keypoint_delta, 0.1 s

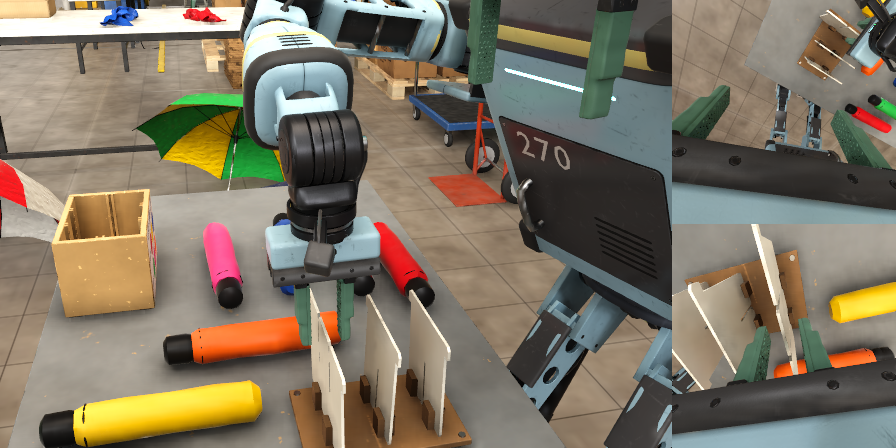R -9 412 613, 2 100 1, -98 2 -22, 32. L 154 118 516, 0 100 0, -50 0 87, 110. Base. Camera 548, 0 42 91, 100 -1 0

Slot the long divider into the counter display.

R500511500469501493531499507 L500500500 B500500500
